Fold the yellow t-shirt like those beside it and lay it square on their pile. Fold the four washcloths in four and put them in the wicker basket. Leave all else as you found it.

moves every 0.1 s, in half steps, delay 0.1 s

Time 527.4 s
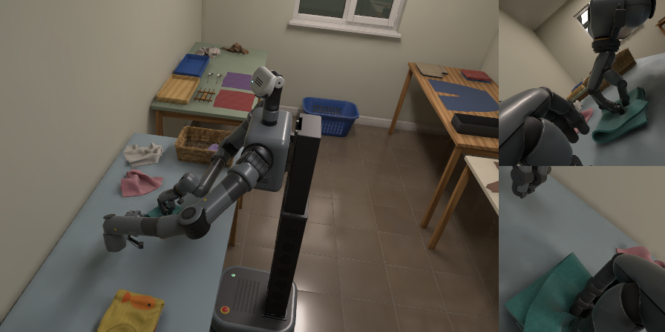C534 R431815601500600500403500525012t517531623i525559625m506561624r486566623e497768677 L409804563506585553491553416040t517481624i526425624m506425625r485425621e474733501

Rt500480501i502522499m500518500r499511498
Rt500486499i501515498m500515499r499505498
Rt500490499i501510499m500512499r500502500
Rm500508499
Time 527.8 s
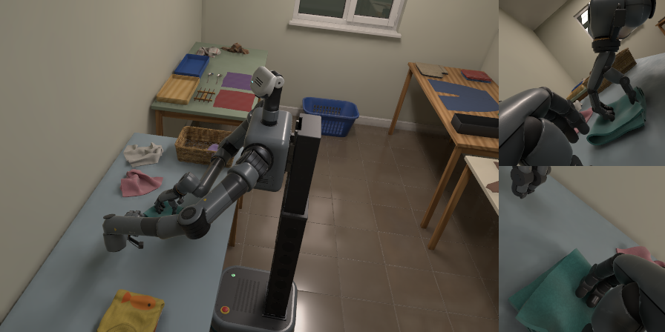C534 R431815601500600500403500525052t517513623i527582623m506581624r485578621e497768677 L409804563506585553491553416040t517481624i526425624m506425625r485425621e474733501

Rt500501500m500505500r500498500
Rt500513500i500495501m500497501
R500502500t501524497i499488500m500492500
Rt502531493i499482499m500489499
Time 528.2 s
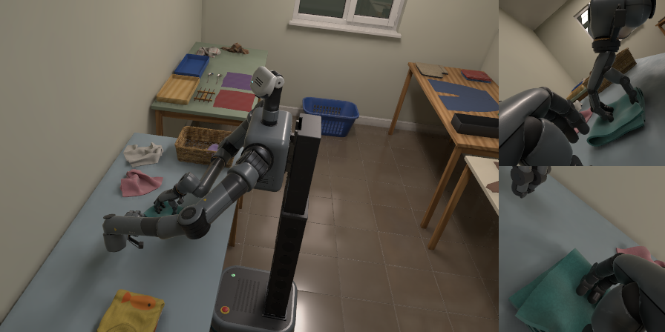C534 R431815601500600500403500525041t517523623i526578624m506581624r485576621e497768677 L409804563506585553491553416040t517481624i526425624m506425625r485425621e474733501

R500502500m500491499r500498500
Rt501509498m500494500r500495500
Rt500497502i500498500r501493500
Rt499494504i500500501
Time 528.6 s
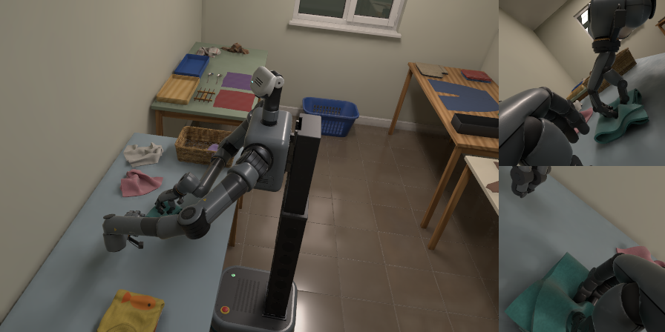C534 R431815601500600500403500525014t518540619i525567623m506573623r485571621e497768677 L409804563506585553491553416040t517481624i526425624m506425625r485425621e474733501

Rt499494503i500501501m500498501r500496500
Rt499495502r500497500
Rm500498500r500497500
Rt500497501m500498500r500497500
Rt500497501i500502500
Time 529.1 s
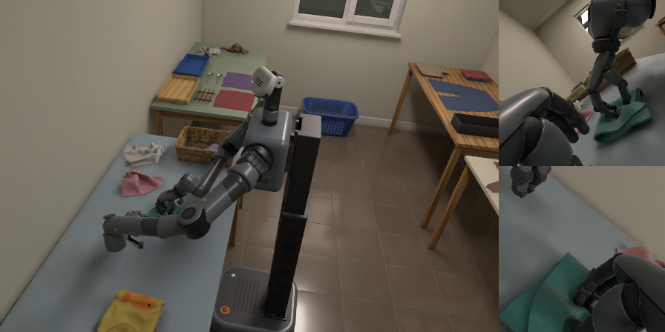C534 R431815601500600500403500525020t517532622i525568624m506570624r486565621e497768677 L409804563506585553491553416040t517481624i526425624m506425625r485425621e474733501

Rt500497501
Rt500497501
hold
Ri500501501
Rt500498500
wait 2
R500488503499494499500t500497500i500502500m500501500r500501500e493492513
R500474506499488499500t500491501i501506500m500505500r499507501
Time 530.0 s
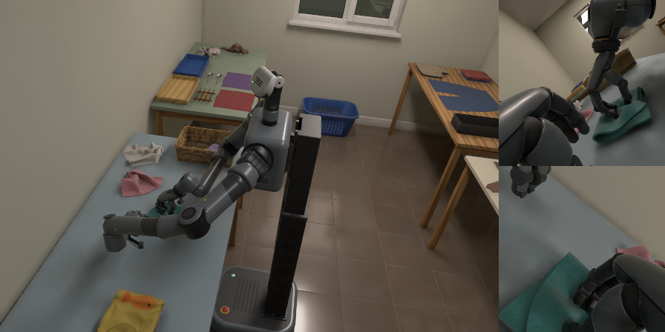C534 R431815601500600500403500525023t517530623i525568625m506570624r486565621e496768678 L409804563506585553491553416040t517481624i526425624m506425625r485425621e474733501

R500466508500484500500t500486501i501510500m500509500r499514501
R499464510500482500500t500486500i501510500m500509500r499514500
R499472510499478501500m500506500
R500482511499476501500
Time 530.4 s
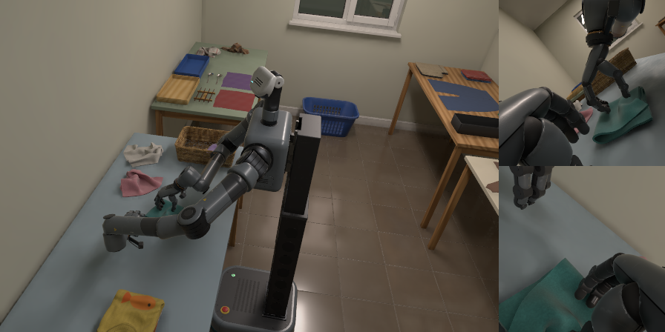C534 R431808603500600500401500512047t517516624i526579625m506579624r485579621e495765684 L409804563506585553491553416040t517481624i526425624m506425625r485425621e474733501

R500488514499476501500
R499488516499474501500
R500488517499472504500
R500490517499470504500e503474547
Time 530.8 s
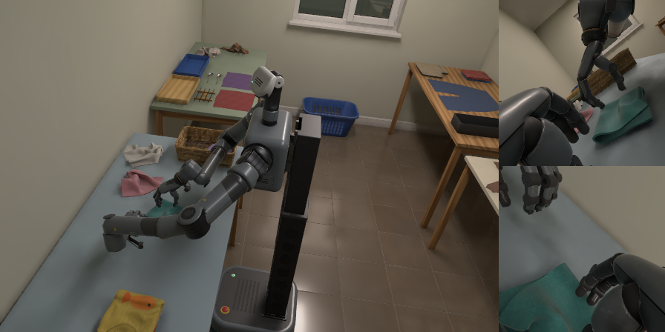C534 R431805606499600499400498493051t517513623i527580625m506581624r484581621e496762692 L409804563506585553491553416040t517481624i526425624m506425625r485425621e474733501

R500492517499468504500
R499492518497468503500
R501492520497468503500
R501494520499468504500
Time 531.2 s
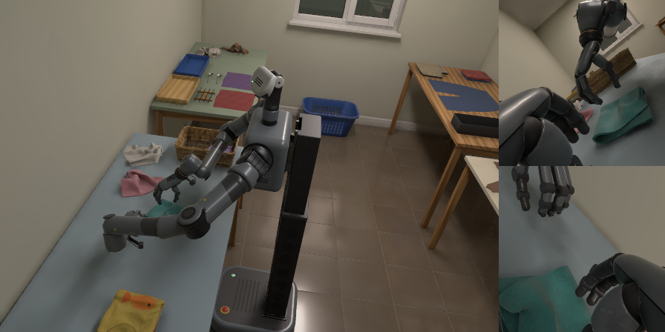C534 R431803609496600497405495470051t517513623i527580625m506581624r484581621e497756702 L409804563506585553491553416040t517481624i526425624m506425625r485425621e474733501

R501496520499466504500
R499496518497466503500
R499498518497466503500
R500500517497466503500
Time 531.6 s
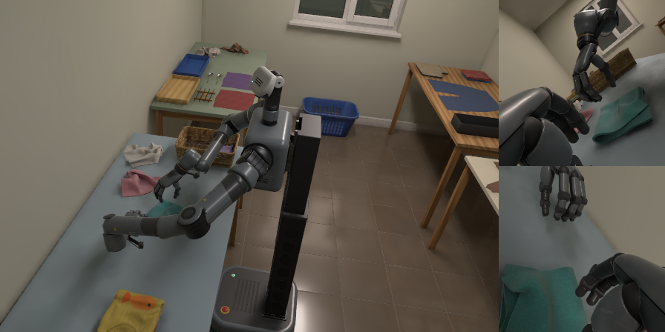C534 R431802613493600495416491447051t517513623i527580625m506581624r484581621e499749710 L409804563506585553491553416040t517481624i526425624m506425625r485425621e474733501

R502500516494464503500
R500500514494466503500
R500502514494468503500e489450526
R500500514493468504500
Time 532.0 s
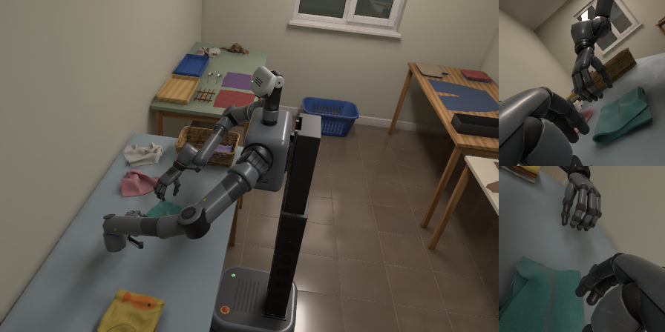C534 R431802616492599490433487427051t517513623i527580625m506581624r484581621e497740716 L409804563506585553491553416040t517481624i526425624m506425625r485425621e474733501

R500500514492470503500
R500502514493470502500
R500502511494472503500
R499502510494472503500
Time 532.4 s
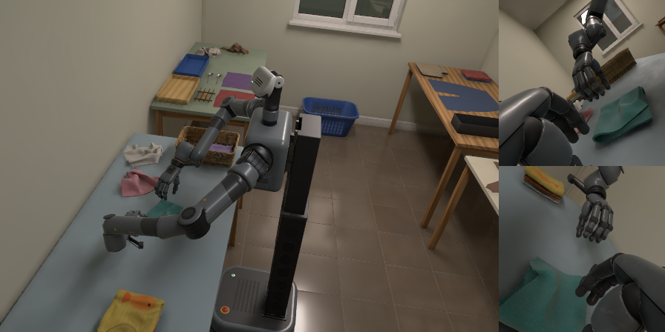C534 R432803619492598483451482415051t517513623i527580625m506581624r484581621e493728718 L409804563506585553491553416040t517481624i526425624m506425625r485425621e474733501

R500502508496474502500
R499502510496478502500e454416481
R500502508496480502500e463438478
R500502506497482500500
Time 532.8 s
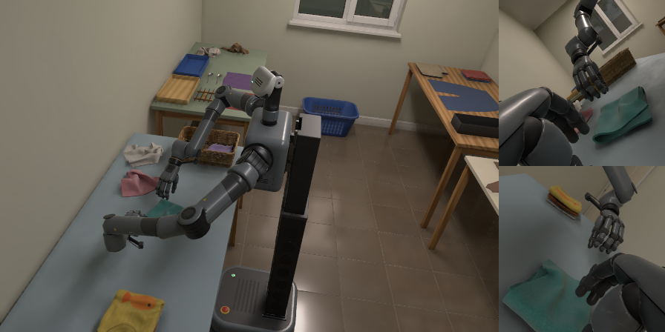C534 R431804621493597478468478408051t517513623i527580625m506581624r484581621e485713715 L409804563506585553491553416040t517481624i526425624m506425625r485425621e474733501

R503502503497484500500
R504504504497484500500
R502500504499490501500
hold
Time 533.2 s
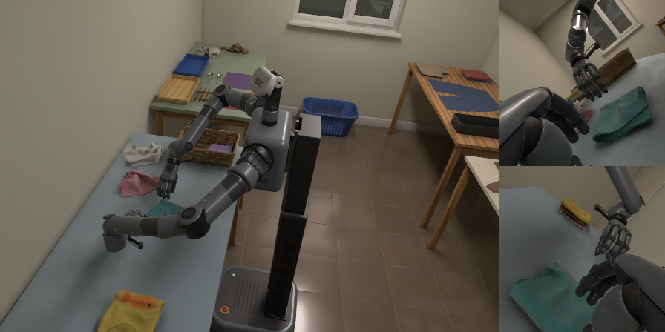C534 R431804622495597476479475405051t517513623i527580625m506581624r484581621e487719716 L409804563506585553491553416040t517481624i526425624m506425625r485425621e474733501

hold
hold
hold
R508506488501506499500
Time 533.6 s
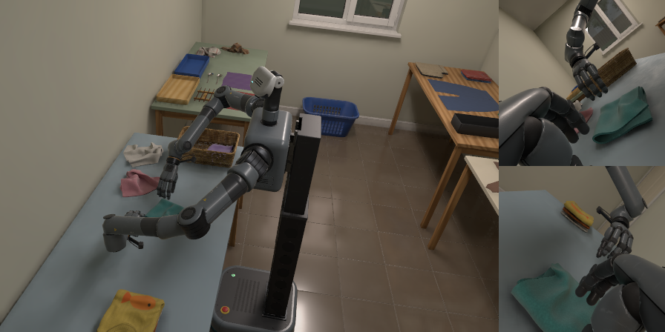C534 R431804622495597476479475405051t517513623i527580625m506581624r484581621e487719716 L409804562506585553491553416040t517481624i526425624m506425625r485425621e474733501

R518510470501510499500e458446469
R527510454497510497500e426400433 Le497496503
R516512474501512499500e418380403
R507516493506516500500e438406405
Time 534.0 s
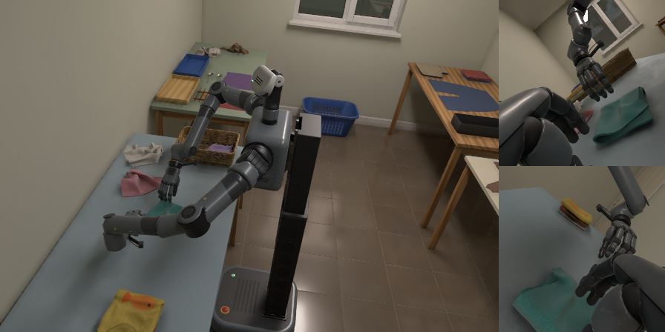C534 R436806615495597475473475407051t517513623i527580625m506581624r484581621e474701703 L409804563506585553491553416040t517481624i526425624m506425625r485425621e473733501

R501520499507516501500e460446423
R506528500506510500500e473482444
R503532500503506500500e484504468
R503534500e488522481
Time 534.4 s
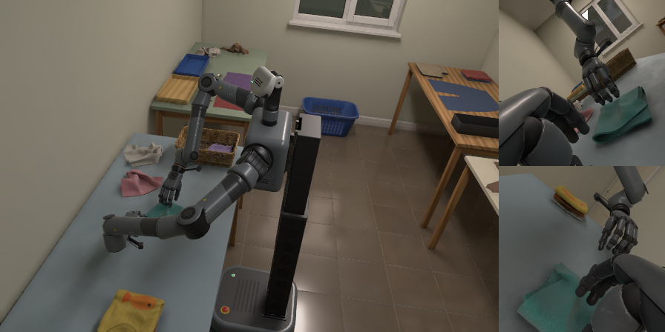C534 R436811616493598480464479409051t517513623i527580625m506581624r484581621e468696691 L409804562506585553491553416040t517481624i526425624m506425625r485425621e474733501

R501526499e493522490
Re497514497 L500500500
hold
hold
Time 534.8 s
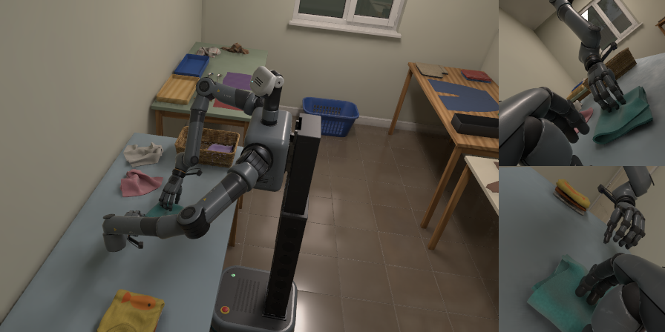C534 R436816615493598480463479409051t517513623i527580625m506581624r484581621e467698690 L409804563506585553491553416040t517481624i526425624m506425625r485425621e474733501

hold
R500500500
hold
R500504500
R499510499503502500500
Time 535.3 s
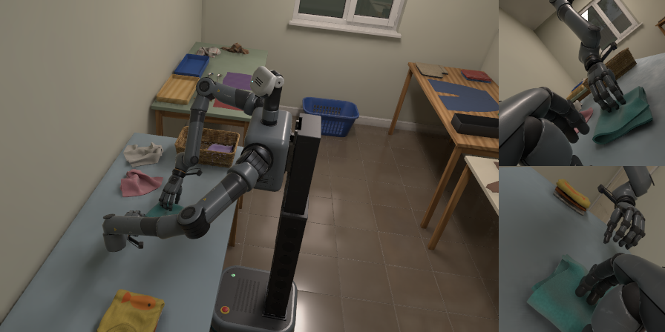C534 R436816615493598480463479409051t517513623i527580625m506581624r484581621e467699690 L409804563506585553491553416040t517481624i526425624m506425625r485425621e474733501

R500512497
R500510497500500500500
R500508500
hold
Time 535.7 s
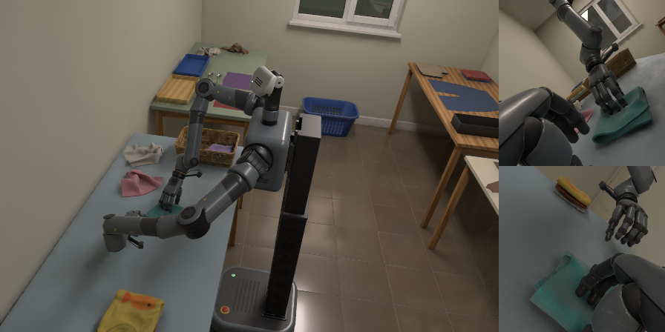C534 R436817615492598481463480409051t517513623i527580624m506581624r484581621e466699689 L409804562506585553491553416040t517481624i526425624m506425625r485425621e474732501

hold
Rt499499501m500501501
R500504500
Ri500501501
